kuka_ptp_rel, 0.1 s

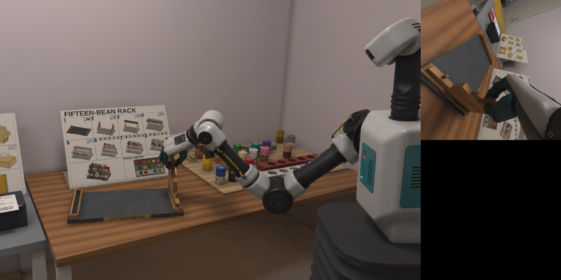R joints 43 10 98 -8 -89 -30, 604 -370 135, 14 -55 -82, 98 22 2, 9, tips 15 33 124, 23 57 126, 6 57 125, -10 43 56, -22 42 51. Torso joints 290. Base. Camera 515 941 612, -3 -96 -28, -100 2 4

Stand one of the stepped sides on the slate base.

PTP_REL {A1 0.12, A2 0.45, A3 -0.23, A4 1.06, A5 -0.32, A6 0.61}
GRIP(0.0)
